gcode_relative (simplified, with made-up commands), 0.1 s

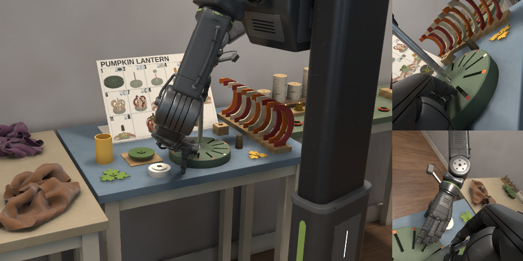R 407 -5 995, -2 0 -100, -17 99 0, 5, tips 13 27 104, 13 51 105, 5 37 55, -8 35 49, -18 34 44. L 348 93 827, 13 -23 -96, -48 84 -27, 81, tips 13 10 103, 18 -89 104, 3 -90 105, -11 -90 102, -24 -88 86. Base. Camera -771 1034 1472, 71 -61 -35, -65 -76 1

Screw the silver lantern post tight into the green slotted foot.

T1 G91 G1 X-0.1 Y0.3 Z-2.5 A0.0 B0.0 C0.0 S0.0
